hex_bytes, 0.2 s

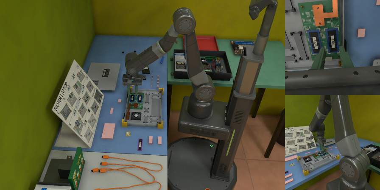R -55 1098 1318, 0 100 0, -100 0 6, 32. Base. Camera 1151, 0 65 76, 100 0 0

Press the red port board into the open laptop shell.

5C67DB7B4800800800B5C800800800
